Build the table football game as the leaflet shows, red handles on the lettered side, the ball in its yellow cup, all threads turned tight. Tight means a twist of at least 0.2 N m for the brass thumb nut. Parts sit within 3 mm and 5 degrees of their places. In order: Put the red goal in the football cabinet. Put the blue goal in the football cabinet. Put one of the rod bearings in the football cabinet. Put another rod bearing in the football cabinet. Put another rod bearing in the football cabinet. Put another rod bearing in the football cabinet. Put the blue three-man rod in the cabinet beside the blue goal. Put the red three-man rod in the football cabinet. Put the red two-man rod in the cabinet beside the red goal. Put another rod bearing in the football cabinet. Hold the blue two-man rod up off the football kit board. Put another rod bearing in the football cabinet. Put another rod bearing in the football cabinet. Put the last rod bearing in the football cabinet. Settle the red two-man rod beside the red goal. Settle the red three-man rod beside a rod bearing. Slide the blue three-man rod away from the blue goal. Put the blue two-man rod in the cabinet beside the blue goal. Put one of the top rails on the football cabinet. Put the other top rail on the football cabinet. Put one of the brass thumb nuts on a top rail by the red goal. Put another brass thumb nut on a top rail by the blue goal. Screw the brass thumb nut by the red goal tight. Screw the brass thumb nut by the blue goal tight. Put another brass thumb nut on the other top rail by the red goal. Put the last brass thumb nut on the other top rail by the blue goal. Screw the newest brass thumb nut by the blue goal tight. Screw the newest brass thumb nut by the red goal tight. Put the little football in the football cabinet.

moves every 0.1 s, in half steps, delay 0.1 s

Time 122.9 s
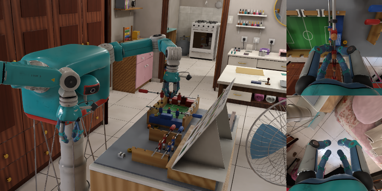C520 R438629482500600500461500408027t500480623i521500623m500520623r479500623e372562453 L538628606500600500542500409015t500514623i515500623m500486623r487500623e522574675

L517506560500464500500i488501494m501512494r512501494
L516516558500472500500i487501494m501512494r512501494
L515536556i487501494m501512494r512501494
L512548543500508500500i488501494m501512494r512501494e487514530
L506550525500526500500i488501494m501512494r512501494e495514514
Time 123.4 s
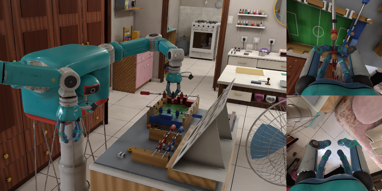C520 R438628482501600500461500408027t500480623i521500623m500520623r479500623e372562453 L543634621500600500561500421015t500514623i515500623m500486623r487500623e517575688

L502546509500534500500i488501494m501512494r512501494
L498542501500534500500i488502494m501512494r512502494
L499528498500526500500i487502494m501512494r512502494
L498512501i487502494m501512494r512502494
Li487502494m501512494r512502494
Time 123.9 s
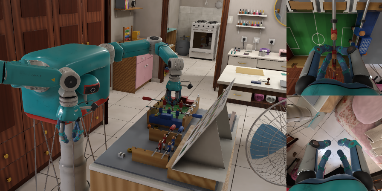C520 R438629482500600500461500408027t500480623i521500623m500520623r479500623e372562453 L544645623500600500539500408015t500514623i515500623m500486623r487500623e517580689

L498496501500500500500i487502494m501512494r512502494
Li487502494m501512494r512502494
Li487502494m501512494r512502494
L497502500i487502494m501512494r512502494
L496512501501500502500i487502494m501512494r512502494
L496518501i487502494m501512494r512502494
L498516501i487502494m501512494r512502494
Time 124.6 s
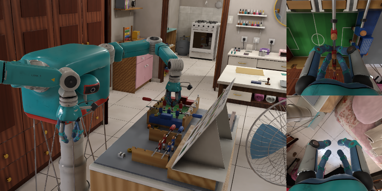C520 R438628482501600500461500408027t500480623i521500623m500520623r479500623e372562453 L543647623500600500538500408015t500514623i515500623m500486623r487500623e517581689

L500514500i487502494m502512494r512502494
L498512501i487502494m502512494r512502494
L497508500i487502493m502512494r512502493
Li487502493m502512494r512502493
Li487502493m502512494r512502493
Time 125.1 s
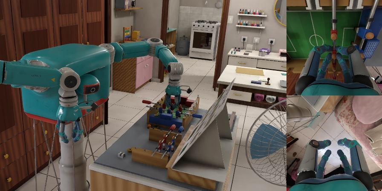C520 R438628482501600500461500408027t500480623i521500623m500520623r479500623e372562453 L543651623499600501538501408015t500514623i515500623m500486623r487500623e518583689

L498498501i487502494m502512494r512502494
Li487502494m502512494r512502494
Lt500495498i494501497m501506497r506501497
Lt500499500i499500500m500501500r501500500
Lt500502500i501500500m500498500r498500500
Lt500503500i502500500m500497500r497500500
Lt500504499i503500499m500496499r496500499
Lt500507500i507500500m500493500r493500500
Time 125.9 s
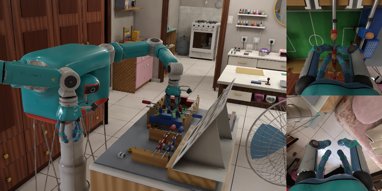C520 R438629482501600500461500408027t500480623i521500623m500520623r479500623e372562453 L543651623499600501538501408020t500517623i517500623m500484623r484500623e518583689

L500498500t500506500i507500500
Li505500500
Lt500501500i502500500m500497500r497500500
hold
L500486500m500499500r499500500
L500466500
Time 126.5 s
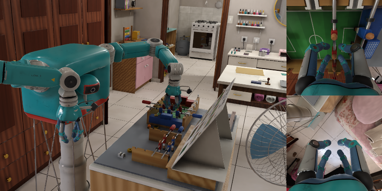C520 R438629482501600500461500408027t500480623i521500623m500520623r479500623e372562453 L543651623499600501538501408033t500523623i523500623m500477623r477500623e518582689

L498452497500504500500
L494448489500508500500
L494452472500518500500t500498499i498500499m500502499r502500499
L490458450500534500500t500494498i493500497m500507497r508500497
L487470432500546503500t500499500i498500500m500502500r502500500
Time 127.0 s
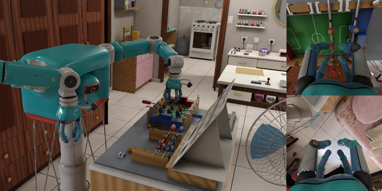C520 R438628482501600500461500408027t500480623i521500623m500520623r479500623e372562453 L543641620500600500532500405033t500523623i523500623m500477623r477500623e518579687

L484482422498552501500t500497499i495500499m500505499r505500499
L483490418499556498500t500502501i502500502m500497502r497500502e525500431
L483494418500556500500
L483494418500556500500
L483494418498556501500
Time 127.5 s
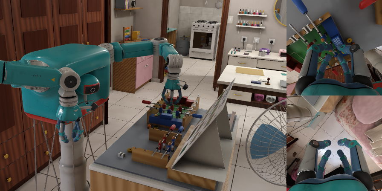C520 R438629482501600500461500408027t500480623i521500623m500520623r479500623e372562453 L539636599499600501484501401028t500521623i520500623m500480623r480500623e525579670

L483494418497558500500
L483496418499556498500
L483498418499556498500
L483500418500556500500
L484500419498556501500
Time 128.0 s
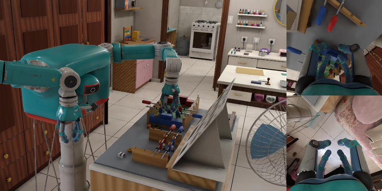C520 R438628482501600500461500408027t500480623i521500623m500520623r479500623e372562453 L534636577500600501436500423030t500521623i521500623m500478623r479500623e527581649

L483500418497558500500
L483500418499558498500
L483500418499556498500
L483502418500556500500
L482504416500554500500
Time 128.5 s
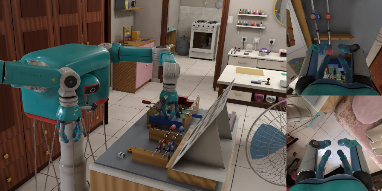C520 R438629482501600500461500408027t500480623i521500623m500520623r479500623e372562453 L530637555500600500406500466030t500521623i521500623m500478623r479500623e524583627

L485512426499532498500
L487528447499494498500
L493536470499466498500
L497534490499454498500
L499522498499462498500
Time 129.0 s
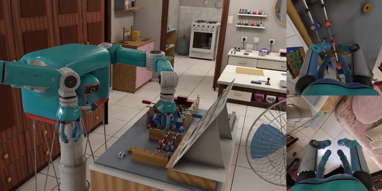C520 R438629482501600500461500408027t500480623i521500623m500520623r479500623e372562453 L526643538500600501402500478030t500521623i521500623m500478623r479500623e516586609

hold
L498498501498496501500
hold
L498498501500500500500
L500504500
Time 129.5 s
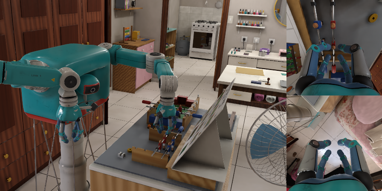C520 R438629482501600500461500408027t500480623i521500623m500520623r479500623e372562453 L527646538500600500408500462030t500521623i521500623m500478623r479500623e516588609

L502516499
L503526500
L503530500
L500528500500498500500
L497526500
